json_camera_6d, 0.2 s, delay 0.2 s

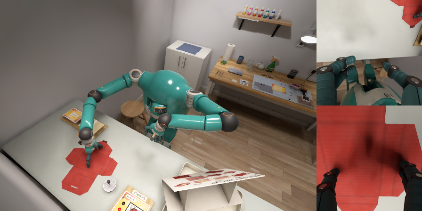R -425 334 1015, -6 74 67, 23 -65 73, 126, tips 0 -75 145, 12 75 146, -12 74 146. L -43 195 974, -33 50 80, -82 -57 2, 59, tips 0 38 145, 12 -38 147, -12 -37 147. Base. Camera 981, 7 -73 -68
{"right": {"position": [-0.425, 0.334, 1.015], "rotation": [-0.971, -0.201, 0.129, 0.230, -0.647, 0.727], "gripper": 0.126, "thumb": [0.000, -0.075, 0.145], "index": [0.012, 0.075, 0.146], "middle": [-0.012, 0.074, 0.146]}, "left": {"position": [-0.043, 0.195, 0.974], "rotation": [-0.470, 0.647, -0.600, -0.819, -0.573, 0.024], "gripper": 0.059, "thumb": [0.000, 0.038, 0.145], "index": [0.012, -0.038, 0.147], "middle": [-0.012, -0.037, 0.147]}, "base": [0.000, 0.000, 0.000]}

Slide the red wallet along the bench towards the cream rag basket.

{"right": {"position": [-0.372, 0.331, 1.030], "rotation": [-0.928, -0.292, 0.230, 0.366, -0.609, 0.704], "gripper": 0.126, "thumb": [0.000, -0.075, 0.146], "index": [0.012, 0.074, 0.147], "middle": [-0.012, 0.074, 0.147]}, "left": {"position": [-0.043, 0.195, 0.973], "rotation": [-0.469, 0.647, -0.601, -0.820, -0.573, 0.024], "gripper": 0.059, "thumb": [0.000, 0.039, 0.145], "index": [0.012, -0.038, 0.147], "middle": [-0.012, -0.037, 0.147]}, "base": [0.000, 0.000, 0.000]}
